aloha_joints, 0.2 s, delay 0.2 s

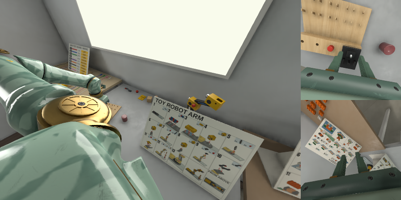R joints 109 98 -89 114 -90 66 87, 477 -422 302, 57 40 -72, -82 18 -55, 27. L joints 76 127 -106 106 -100 61 -3, 128 632 90, -1 0 -100, 62 -78 -1, 46. Torso joints 253. Base. Head 58 41. Camera 147 72 576, 40 64 -65, 85 -53 0
[1.329, 2.221, -1.845, 1.852, -1.749, 1.060, -0.058, 0.41, 1.903, 1.714, -1.555, 1.986, -1.566, 1.160, 1.517, 0.25, 0.253, 0.000, 0.000, 0.000, 1.011, 0.707]

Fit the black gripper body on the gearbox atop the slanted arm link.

[1.379, 2.179, -1.927, 1.820, -1.774, 1.012, -0.024, 0.41, 1.901, 1.714, -1.558, 1.986, -1.566, 1.156, 1.517, 0.25, 0.254, 0.000, 0.000, 0.000, 1.011, 0.707]
